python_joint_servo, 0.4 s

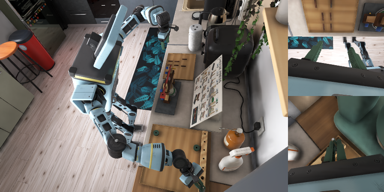R joints 111 56 -106 58 -121 48 61, 670 -631 980, 54 -46 -70, -64 -77 1, 6. L joints 130 52 -86 105 107 -105 -144, 453 268 1155, 0 0 -100, -33 -94 0, 70. Torso joints 458. Base. Camera 570 -783 2028, -21 55 -81, 98 12 -17
right.servo_j([1.934, 0.977, -1.845, 1.017, -2.115, 0.836, 1.058])
right.gripper.move(0.006)
left.servo_j([2.264, 0.903, -1.505, 1.826, 1.865, -1.831, -2.514])
left.gripper.move(0.070)
torso.move(0.458)
base.move(0.000, 0.000, 0.000)

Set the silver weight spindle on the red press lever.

right.servo_j([1.943, 0.984, -1.842, 1.028, -2.116, 0.846, 1.055])
right.gripper.move(0.000)
